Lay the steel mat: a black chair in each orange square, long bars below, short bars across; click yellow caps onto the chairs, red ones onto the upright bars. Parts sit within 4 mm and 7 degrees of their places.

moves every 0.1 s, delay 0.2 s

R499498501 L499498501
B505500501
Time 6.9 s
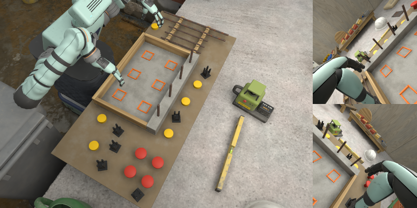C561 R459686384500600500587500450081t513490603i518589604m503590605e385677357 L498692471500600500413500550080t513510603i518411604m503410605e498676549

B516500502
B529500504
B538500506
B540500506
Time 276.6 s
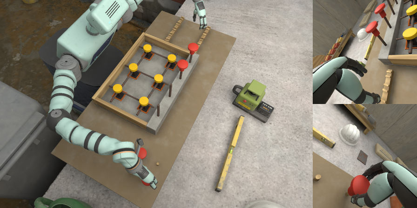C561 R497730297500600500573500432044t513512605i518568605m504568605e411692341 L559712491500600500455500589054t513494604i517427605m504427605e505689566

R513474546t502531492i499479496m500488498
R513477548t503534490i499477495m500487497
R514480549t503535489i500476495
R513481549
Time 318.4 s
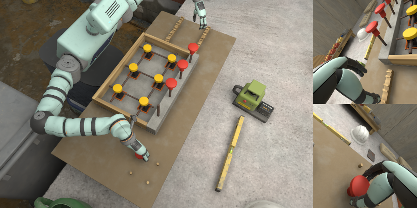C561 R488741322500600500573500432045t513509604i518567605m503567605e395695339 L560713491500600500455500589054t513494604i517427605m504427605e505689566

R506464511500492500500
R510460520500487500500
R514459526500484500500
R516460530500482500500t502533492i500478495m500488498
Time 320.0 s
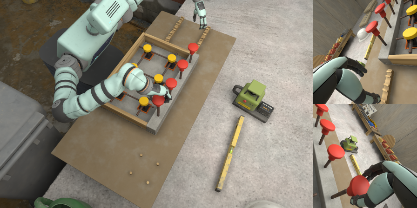C561 R507697366500600500600500503044t513509605i519566606m504566605e419683346 L560713491500600500455500589054t513494604i517427605m504427605e505690566

hold
hold
R499501499499500500500
R500504499498500501500
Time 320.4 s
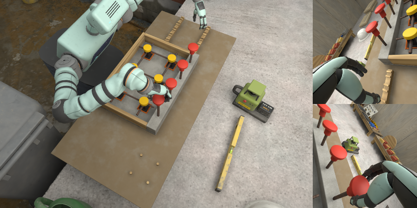C561 R507697366500600500600500503044t513509605i519566606m504566606e419684346 L560713491500600500455500589054t513494604i517427605m504427605e505690566

R500507500498500501500
R499509500
R498511500
R498512500
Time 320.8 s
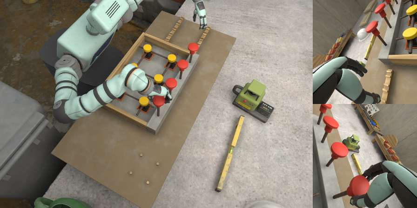C561 R507701366499600498600501503044t513509605i519566606m504566606e419685345 L560713491500600500455500589054t513494604i517427605m504427605e505690566

R499511500
R499508500
R498504500t503527494
hold
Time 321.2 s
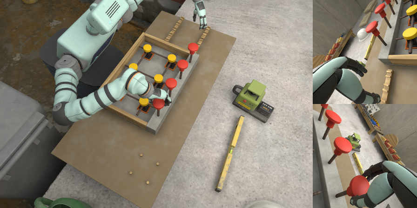C561 R507706366499600498600501503044t513509605i519566606m504566606e418687344 L560713491500600500455500589054t513494604i517427605m504427605e505690566

hold
hold
hold
R499498500t501520497i499487498m500493498
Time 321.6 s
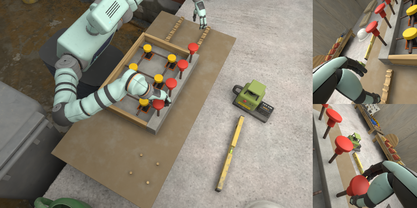C561 R507707366499600498600501503044t514509604i518566606m504566606e418687344 L560713491500600500455500589054t513494604i517427605m504427605e505689566

Rt500507500i499495500m500497500
R499497500t500499500i500501500m500501500
Rt500499500i500501500
Rt500499500i500502500m500502500
R499497501t500498500i500502500m500503500
R499495501t500496500i500506500m500506500
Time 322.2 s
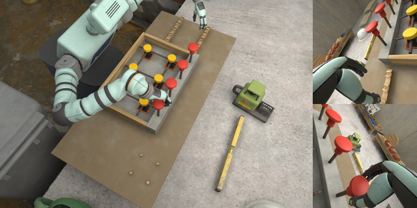C561 R507706366499600498600502503048t514507605i518568606m504567606e418687344 L560713491500600500455500589054t513494604i517427605m504427605e505690566

R499494500t499494500i500508500m500508500
R499492500t499496500
R497489500t499498500
R491486501501500499500t499500500
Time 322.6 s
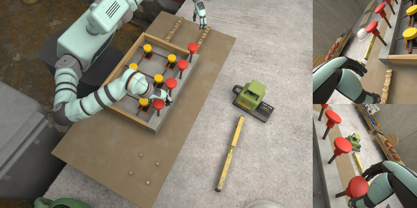C561 R507705366499600498600501503059t514503605i518575606m504574606e419686344 L560713491500600500455500589054t513494604i517427605m504427605e505690566

R484485501
R479489501501500499500
R478496500t500501500i499500500
R485503500501500500500
